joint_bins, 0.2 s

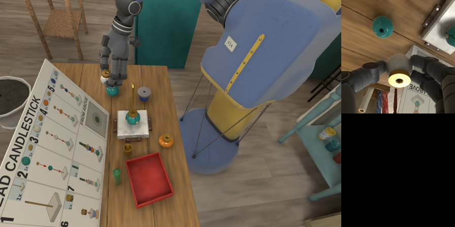R joints 133 34 -118 125 -67 8 89, 692 -131 150, 33 0 -94, 0 100 1, 38, tips 0 -31 176, 15 30 178, -15 30 178. Torso joints 464. Camera 862 399 663, -44 -44 -79, -82 54 16

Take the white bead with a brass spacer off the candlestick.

118 134 120 124 133 115 117 39 128 128 128 128 128 128 128 128 128 128
